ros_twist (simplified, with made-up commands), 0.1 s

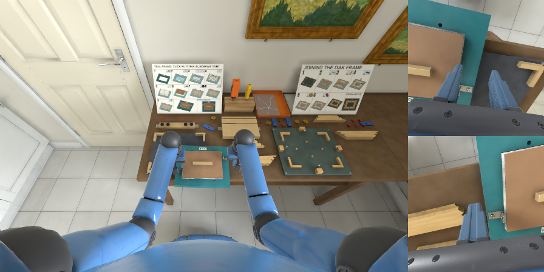R 501 -149 60, 4 4 -100, 0 100 4, 0. L 483 135 72, 4 4 -100, 0 100 4, 46. Base. Head 0 55. Camera 102 0 856, 57 0 -82, 0 -100 0

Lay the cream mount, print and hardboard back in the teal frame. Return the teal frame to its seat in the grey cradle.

right_twist: {linear: {x: 0.000, y: 0.000, z: 0.000}, angular: {x: 0.00, y: 0.00, z: 0.00}}
right_gripper: {position: 0.000}
left_twist: {linear: {x: 0.091, y: 0.109, z: 0.008}, angular: {x: 0.00, y: 0.00, z: 0.00}}
left_gripper: {position: 0.046}
cmd_vel: {linear: {x: 0.000, y: 0.000}, angular: {z: 0.00}}
head: {pan: 0.00, tilt: 0.00}
